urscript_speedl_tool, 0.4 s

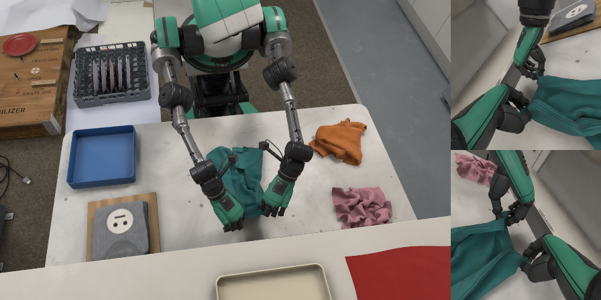R 41 1035 392, 1 100 -2, 72 -2 -70, 0, tips 16 44 122, 21 59 126, 4 60 126, -12 52 122, -28 55 109. L 156 1017 432, 0 100 -1, 53 1 85, 0, tips 17 -45 121, 22 -61 125, 4 -59 124, -13 -55 122, -28 -56 109. Base. Camera 1093, 1 85 53, 100 -2 0

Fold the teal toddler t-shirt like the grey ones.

speedl(in_tool([0.001, 0.001, 0.000, 0.00, 0.00, 0.00]), a=5) # right
rq_move(255) # right
set_thumb([0.000, 0.000, 0.000]) # right
set_index([0.000, 0.000, 0.000]) # right
set_middle([0.000, 0.000, 0.000]) # right
set_ring([0.000, 0.000, 0.000]) # right
set_little([0.000, 0.000, 0.000]) # right
speedl(in_tool([0.000, 0.000, 0.000, 0.00, 0.00, 0.00]), a=5) # left
rq_move(255) # left
set_thumb([0.000, 0.000, 0.000]) # left
set_index([0.000, 0.000, 0.000]) # left
set_middle([0.000, 0.000, 0.000]) # left
set_ring([0.000, 0.000, 0.000]) # left
set_little([0.000, 0.000, 0.000]) # left
set_base([0.007, 0.000, 0.000])
